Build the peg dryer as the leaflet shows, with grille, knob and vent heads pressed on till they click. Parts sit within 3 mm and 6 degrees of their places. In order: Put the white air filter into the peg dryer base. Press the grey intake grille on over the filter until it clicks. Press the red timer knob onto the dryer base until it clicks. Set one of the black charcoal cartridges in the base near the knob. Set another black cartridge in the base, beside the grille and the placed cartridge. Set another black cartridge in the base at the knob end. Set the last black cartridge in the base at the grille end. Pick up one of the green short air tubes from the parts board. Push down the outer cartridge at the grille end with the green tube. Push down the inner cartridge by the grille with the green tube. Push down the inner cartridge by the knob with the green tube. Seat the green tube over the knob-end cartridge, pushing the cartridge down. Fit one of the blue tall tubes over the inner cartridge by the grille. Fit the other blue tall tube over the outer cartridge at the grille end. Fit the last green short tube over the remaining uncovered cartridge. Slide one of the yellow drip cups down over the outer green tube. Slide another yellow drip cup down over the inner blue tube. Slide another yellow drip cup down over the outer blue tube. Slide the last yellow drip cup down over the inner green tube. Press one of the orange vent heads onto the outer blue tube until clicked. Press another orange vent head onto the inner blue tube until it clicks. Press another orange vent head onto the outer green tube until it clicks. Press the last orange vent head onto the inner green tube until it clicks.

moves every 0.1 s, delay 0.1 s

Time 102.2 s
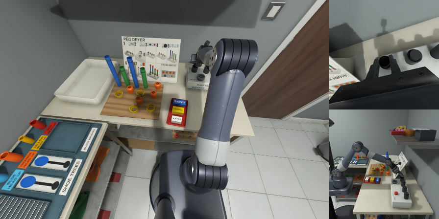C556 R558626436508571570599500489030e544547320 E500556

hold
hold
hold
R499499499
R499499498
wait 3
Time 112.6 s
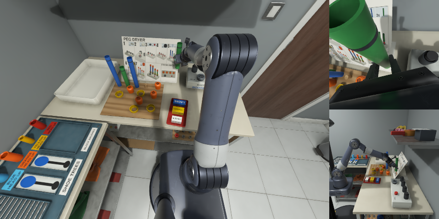C556 R524619428480571568596500528031e536541312 E500556

R543491511500519500500
R545493511500518500500
R548493511500517500500
R544496510500514500500
R536499508500510500500
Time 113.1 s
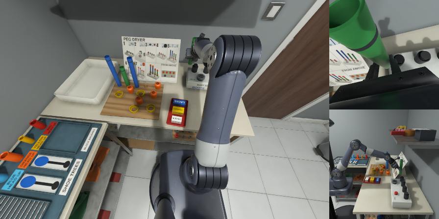C556 R548615434503571570600500496031e540543314 E500556

R524503506501505500500
R515506503
hold
R502500499
hold
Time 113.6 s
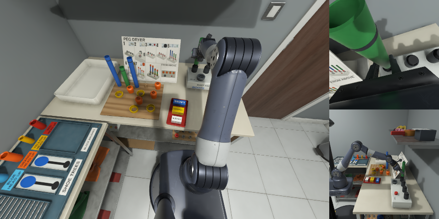C556 R558617437508571570599500489031e544545318 E500556

hold
hold
hold
hold
R499499498
hold
R500499499
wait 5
R501502498
R501505498
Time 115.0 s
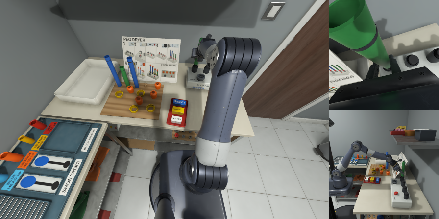C556 R557617437508571570599500489031e544545318 E500556

R501506498
R500505499
R500505499
R500507499
R500512499
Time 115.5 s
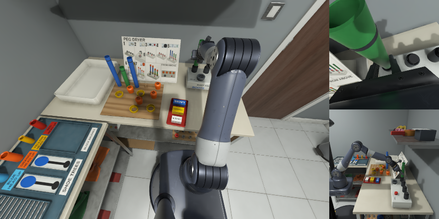C556 R558620437508570571599500489031e544546319 E500556

R500517499
R500521499
R500525499
R500525500
R500524499
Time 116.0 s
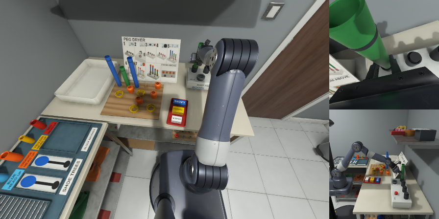C556 R558625437508569572599500489031e544547321 E500556

R500524499
R500524499
R500520499
hold
R500510499
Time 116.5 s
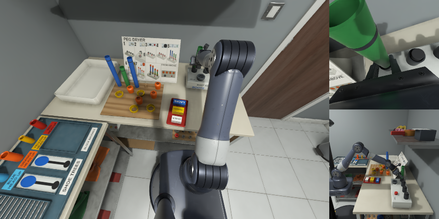C556 R558630437508569572599500489031e544548322 E500556

R500506499
R500503499
R500501499
R500500499
hold
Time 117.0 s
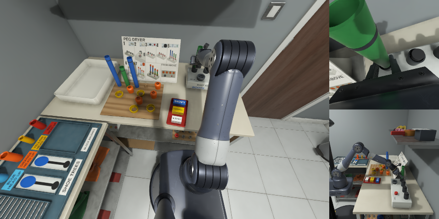C556 R557629437508570571599500489031e544548321 E500556

hold
R500491499
R501482499
R504475499
R510476498500501500500
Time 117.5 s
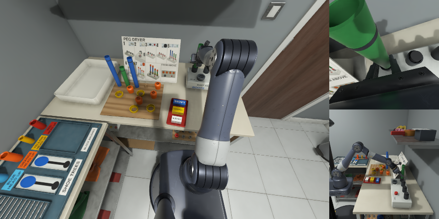C556 R558625437507571570599500489031e544547320 E500556

R526479496500504499500
R538483494500507500500
R541488493500508500500
R537493493500508500500
R526499496
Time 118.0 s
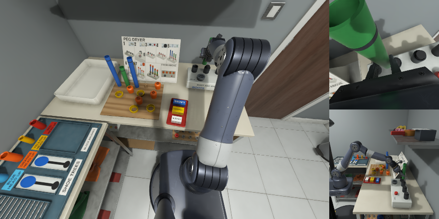C556 R574616434515571569598500479031e548545317 E500556

R517503497500502499500
R508503498
hold
R500500499
hold
hold
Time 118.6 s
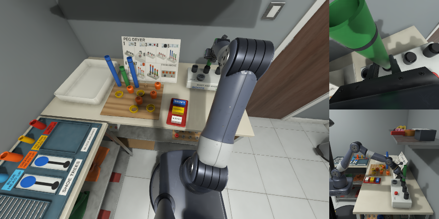C556 R580617434517571568597499476031e551546317 E500556

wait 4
R499502498
R499506498
R499507498
R500505499
R500505499
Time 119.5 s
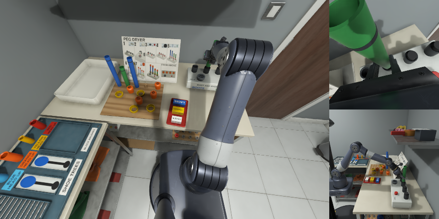C556 R580620433517571568597499476031e551546317 E500556

R500507499
R500511499
R500515499
R500518499
R500518499499500501500
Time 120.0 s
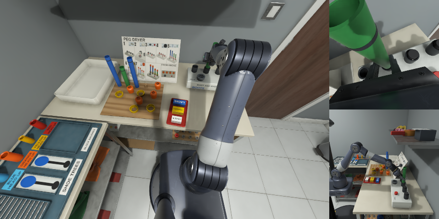C556 R580623434517570569597499476031e551547319 E500556

R500518499
R500519499
R500519499
R500517499
R500512499
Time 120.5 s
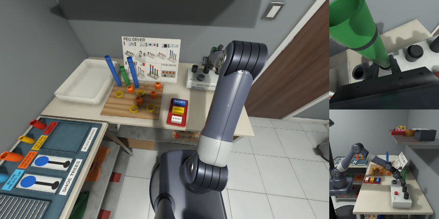C556 R580630434517570570597500476031e552549321 E500556

hold
R500509499
R500506499
R500503499
R500500499
hold
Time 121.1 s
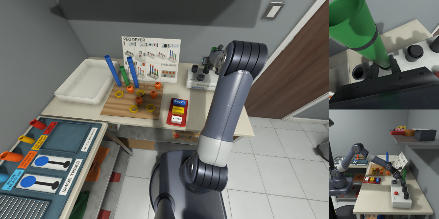C556 R580630433517570569597500476031e552549321 E500556

hold
R500492499
R500485499
R501478498
R504477498
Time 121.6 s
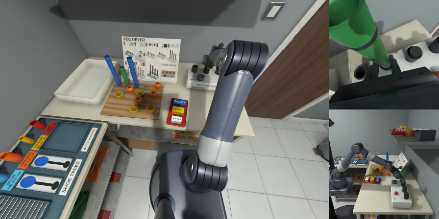C556 R580626433517571568597500476031e551547319 E500556

R512480497
R522483496501502500500
R531487495501505500500
R537489494500508500500
R535494494500508500500
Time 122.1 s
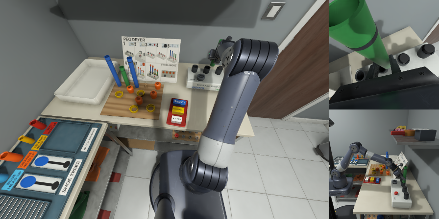C556 R589617432519571568596500473031e554546317 E500556

R529497495500506500500
R519501496500503500500
R511504497
R505503498
hold
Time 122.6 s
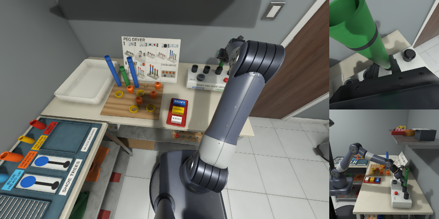C556 R602617430525571566593500464031e559548317 E500556

R500499499
hold
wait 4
R500502499
R499506500
R499507500
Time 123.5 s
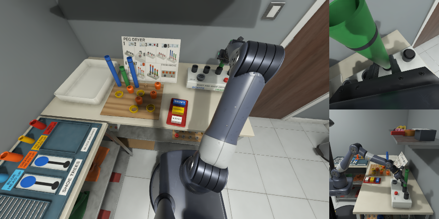C556 R602618430525571566593500464031e559548317 E500556

R500505499
R500504498
R500507498
R500512499
R500517499
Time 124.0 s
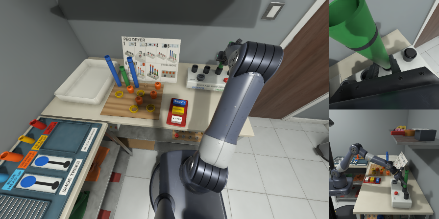C556 R602620430525570567593500464031e559549318 E500556

R500520499
R500522499
R501522499
R500526499
R500526499
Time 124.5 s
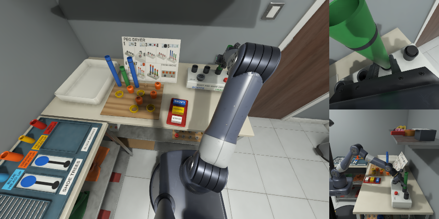C556 R602626431525569567593501464031e560550320 E500556

R500521499
R500517499
R500512499
R500509499
R500506499
R500503499
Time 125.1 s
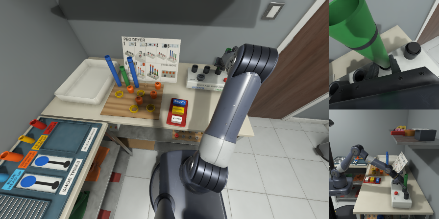C556 R602630431525569567593500464031e560551321 E500556

R500501499
hold
hold
R500491499
R500482498
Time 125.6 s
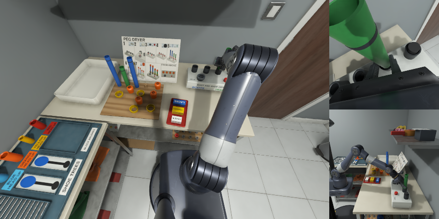C556 R602630430525571566593500464031e560551321 E500556

R503475498
R510475498
R525479496500503499500
R537483494500506500500
R540489493500508500500
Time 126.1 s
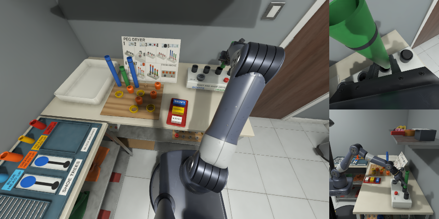C556 R609618429527571565592500462031e563550318 E500556

R537493493501508499500
R527499495501505499500
R516504496500502500500
R507504498
hold
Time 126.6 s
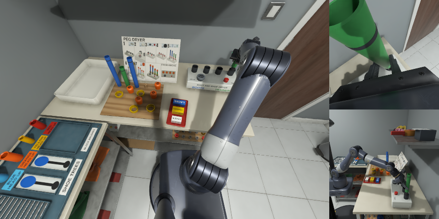C556 R624617427533571563588500453031e567552319 E500556

hold
hold
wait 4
R500502498
R500505498
R500506499
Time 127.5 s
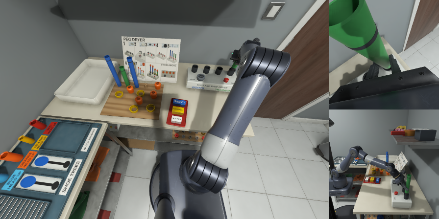C556 R624619427533571562588500453031e567553319 E500556

R500505499
R500505499
R500507499
R500512499
R500517499
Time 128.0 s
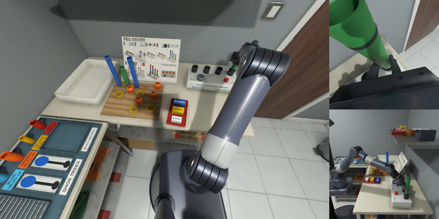C556 R625620427533570563588500453031e568553319 E500556

R500521499
R500524499
R500524499
R500524499
R500525499
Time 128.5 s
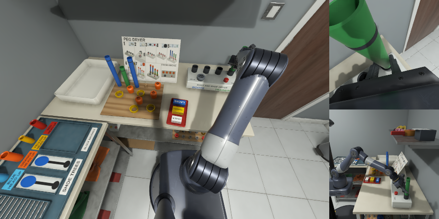C556 R625626427534569564588500453031e568554321 E500556

R500524499
R500519499
R500513499
R500509499
R500506499
R500503499
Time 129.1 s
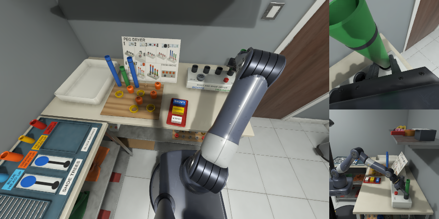C556 R625630427533569564588500453031e569556322 E500556

R500501499
R500500499
hold
hold
R500500499500500500515
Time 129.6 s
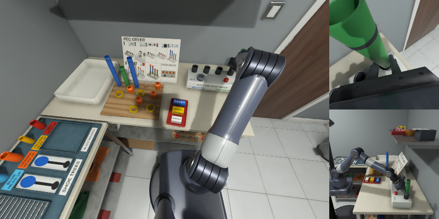C556 R625630427533571563588500453031e569556321 E500556

hold
hold
hold
hold
hold
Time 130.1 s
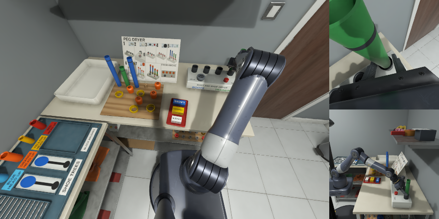C556 R625630427533571563588500453046e569556321 E500556

hold
hold
R495495490
R489491482
R482490481
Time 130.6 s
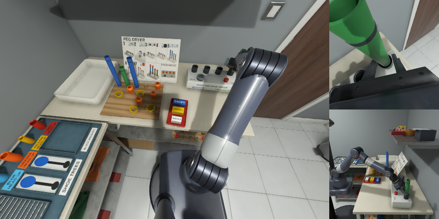C556 R622628423533571563588500453046e567552318 E500556

R476493486500499500500
R464496490500495500500
R455497492500490500500
R448499495500486500500
R446500497500484500500
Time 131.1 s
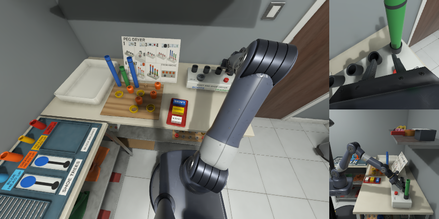C556 R602626418525570567594500466046e559544312 E500556

R446501498500482500500
R450501498499482500500
R453502499499482501500
R456502499500481501500
R457501499501481500500
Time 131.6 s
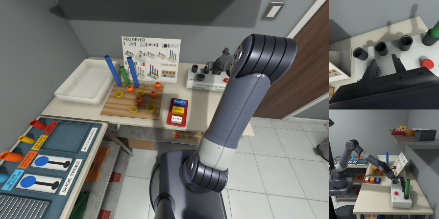C556 R577627418503571570600500495046e553541309 E500556

R458501499500481500500
R459501499500481500500
R461501499500481500500
R462502498500481500500
R462502498500482501500
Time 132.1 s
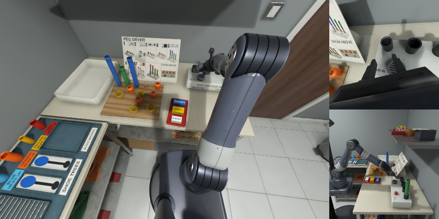C556 R555628418479571567595500530046e550540310 E500556

R463502498500482501500
R463502498500481500500
R463502498500481500500
R464502497500482500500
R463503497500482500500
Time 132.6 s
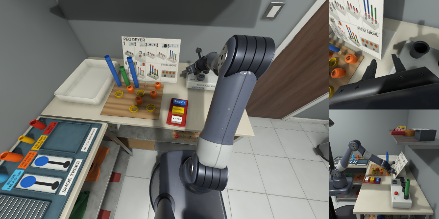C556 R534630417457571556579500561046e547543314 E500556

R464503497500482501500
R464503497500482501500
R465503497500482500500
R464504496500482500500
R463505496500482500500
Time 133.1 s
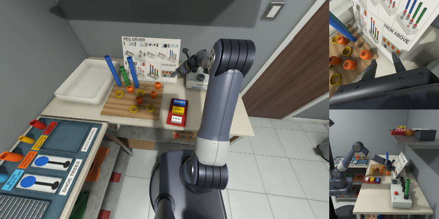C556 R512632415439571536551500586046e542548322 E500556

R463505496500482500500
R462506496501482501500
R461507496501482501500
R460507496500482500500
R458508496500481500500
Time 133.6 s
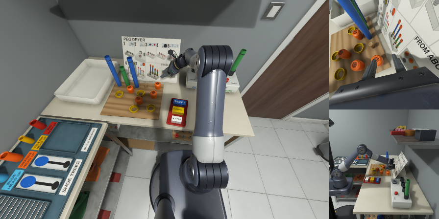C556 R493636414431571516522500598046e536555329 E500556

R456510496500482501500
R455512496500483501500
R455514496500484500500
R461513497500487500500
R468511497500490501500
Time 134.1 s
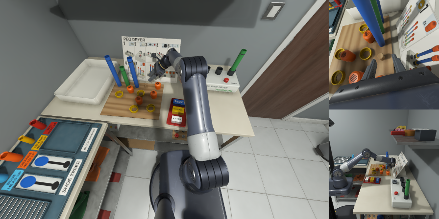C556 R467643412430571491487500599046e522573340 E500556

R477508498500493501500
R485506499501496500500
R492503498
R499500499500500500500
hold
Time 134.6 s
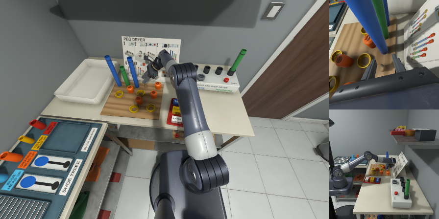C556 R459646412431571486480500598046e518579342 E500556

hold
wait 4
R502498499
hold
hold
hold
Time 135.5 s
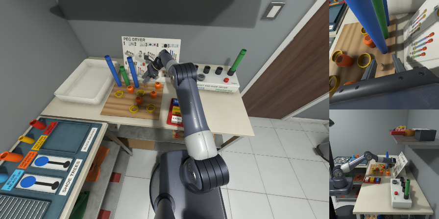C556 R459646412431571486480500598046e518579342 E500556

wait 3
R490502498
R479505495
R474506494
R475505494
R479504495
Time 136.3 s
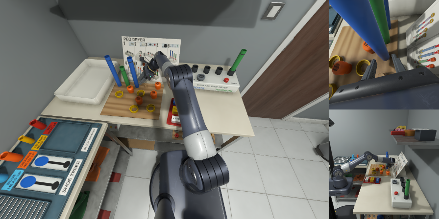C556 R451649411431571486480500598046e514581342 E500556

R485503496
R493501497
hold
hold
R501499500
hold
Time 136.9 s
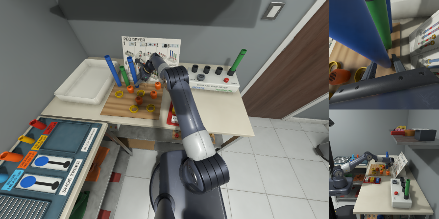C556 R445650409431571486480500598046e511583341 E500556

hold
R501499499500500501495
hold
hold
R501498499500500500495
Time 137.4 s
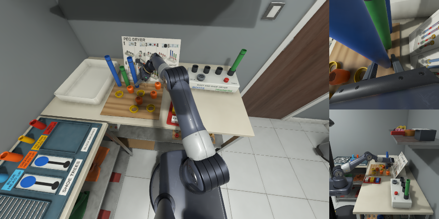C556 R445650409430570486480500598041e511583341 E500556

hold
R500498499500500500495
hold
R501499499501499500495
hold
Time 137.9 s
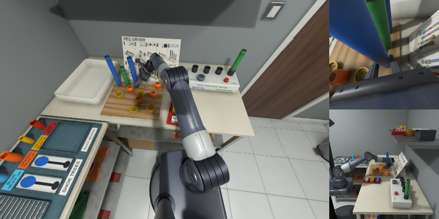C556 R445650409431571486480500598031e511583341 E500556

R501499499500500500500
hold
hold
R501490499
R501481499
R501476499
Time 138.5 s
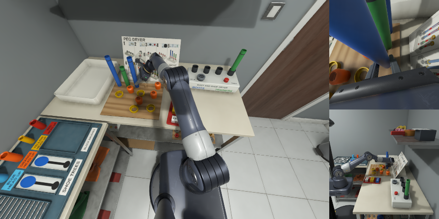C556 R445647409431571486480500598031e511581341 E500556

R502476499
R509476500
R518479501500501500500
R532480505500506500500
R544481508500512500500
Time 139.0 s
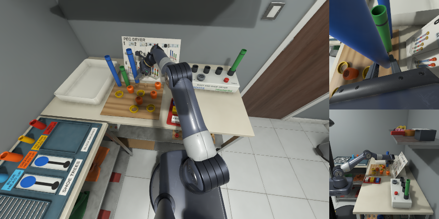C556 R449637410431571486480500598031e513576339 E500556

R549482509500516500500
R549485509500518500500
R544488508500518500500
R541489508500518500500
R539490508500518500500
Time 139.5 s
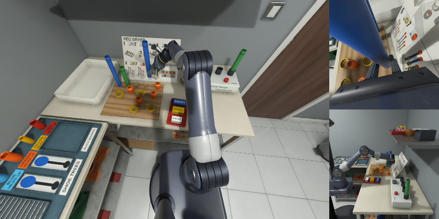C556 R475628415430570509513500599031e528558330 E500556

R538490508500518500500
R536491507500518499500
R535492507500518499500
R535492507500519500500
R534492506500519500500
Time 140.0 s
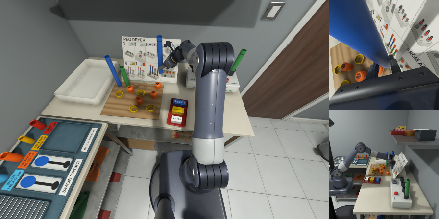C556 R493624420436571530543500590031e534551324 E500556

R534492506500518500500
R535492506500518500500
R534493506500518500500
R534493506500519499500
R535493506500519499500
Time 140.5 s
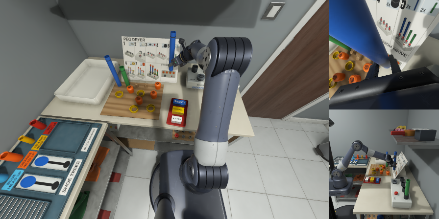C556 R512621424450571550572501570031e539545317 E500556

R535494505500518500500
R536493505501519500500
R536493505500519500500
R536493505500518500500
R538494505500518499500
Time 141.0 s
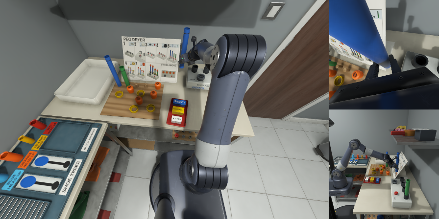C556 R531617427471571564592501540031e542541313 E500556

R539495505500518499500
R540495505500519500500
R543495505500519500500
R545496505500518500500
R549499505500518500500
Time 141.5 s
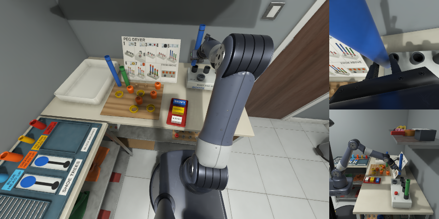C556 R553615430495571570600501506031e545541312 E500556

R550501505500518500500
R544505505500515499500
R535509503500510499500
R522512501501505500500
R511512500501502500500
